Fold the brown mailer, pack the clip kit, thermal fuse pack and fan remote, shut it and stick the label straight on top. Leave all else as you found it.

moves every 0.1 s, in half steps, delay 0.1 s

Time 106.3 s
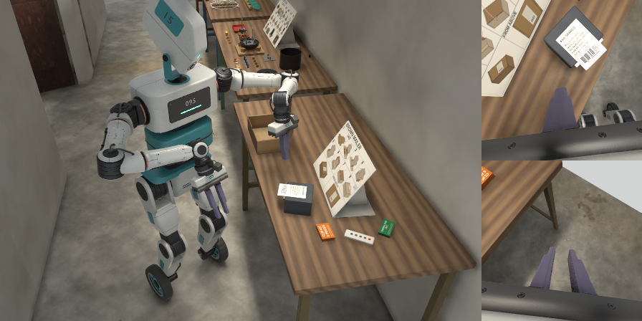C537 R476777534530591471420507440026e389706520 L541769610511599487425500434000e549718691

B503500496
B503500496
B502500496
B502500497
B502500497
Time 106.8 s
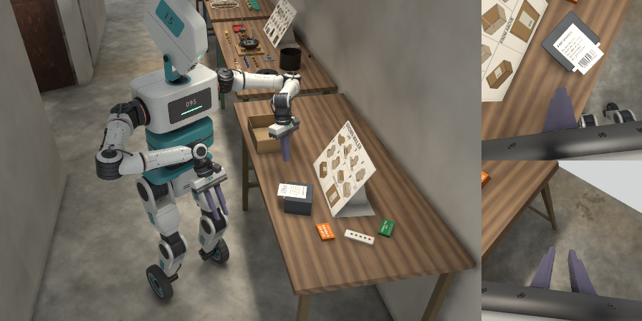C537 R475778532530591470419507441026e388706520 L541769607511599487424500435000e551718688

B502500498
B502500498
hold
hold
B500500499
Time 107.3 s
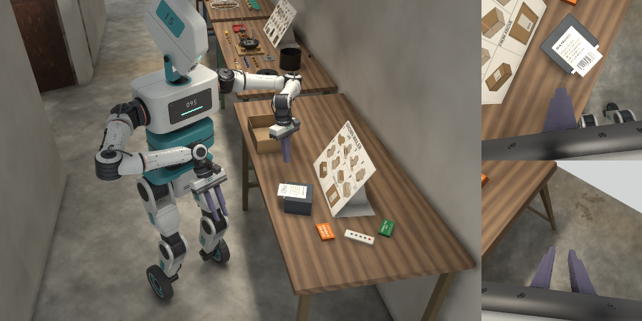C537 R475778531530591470419507442026e388706519 L542769606511599487423500436000e552718686

B506500492
B516500478
L502502495 B528499462
R500504496 L502502493 B538498449
R499502496 B546497439
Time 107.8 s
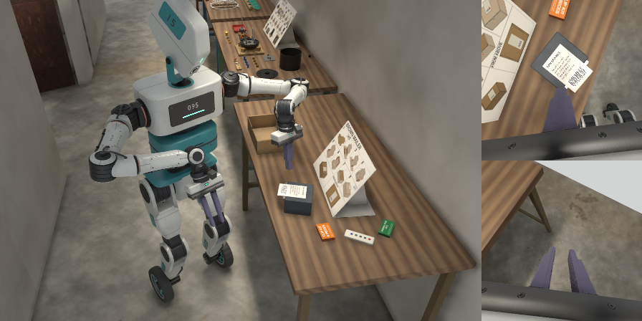C537 R469777518526591467413507451026e381706515 L544769584509598485417500444000e562719663

B550497433
L499500498 B550497432
B546497436
R498500501 B541498444
B532499456
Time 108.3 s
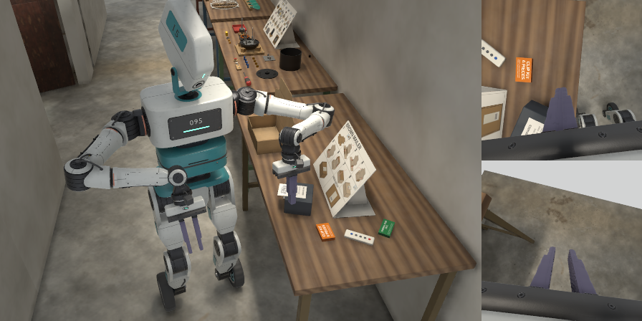C537 R452778490518591462404507471026e368706508 L540769538506599484407500464000e575719616

B521499470
R501498504 L501498504 B510499486
R501496504 L500498506
hold
hold
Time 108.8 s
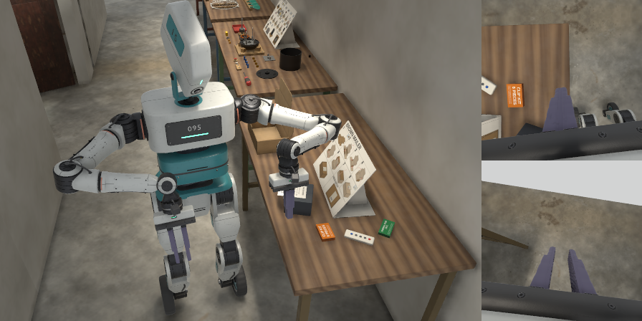C537 R445777482515591461403507479026e361706505 L536769523505599484404500472000e577718592

hold
hold
hold
hold
B505500507
B515500520
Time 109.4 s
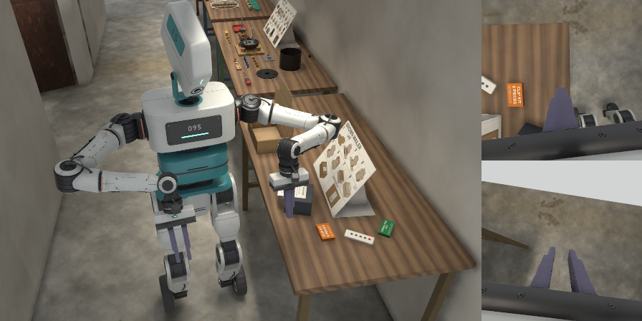C537 R446777482515591461403507479026e361706505 L536769524505599483404500471000e577718593

B527501536
R505504496 L504504499 B538502550
B546502561
B551503567
L502500499 B551503567
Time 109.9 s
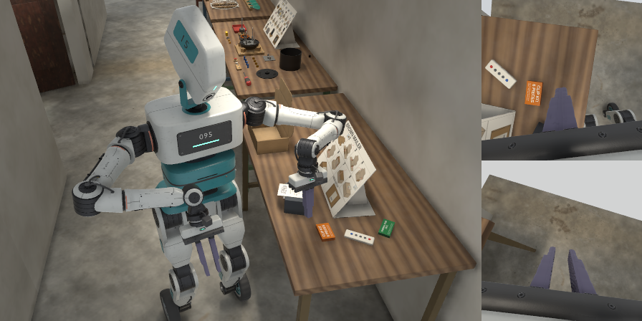C537 R479778465523591465409507459026e392706471 L560769524508598485412500453000e586718601

B548503564
R501498502 B542502556
B533502545
R498498501 B522501530
R496498501 L496498501 B510500514
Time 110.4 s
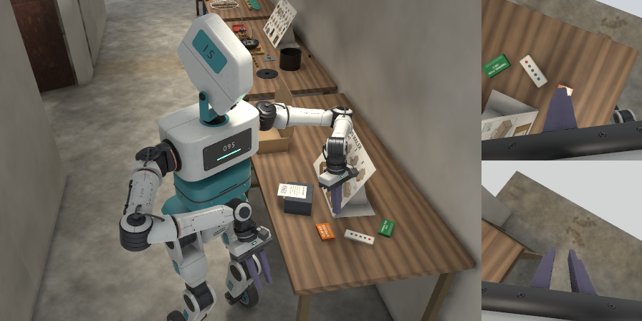C537 R513778455529591470418507443026e424706446 L581769529510599487422500437000e592718609

R494498500 L496498500
hold
hold
hold
hold
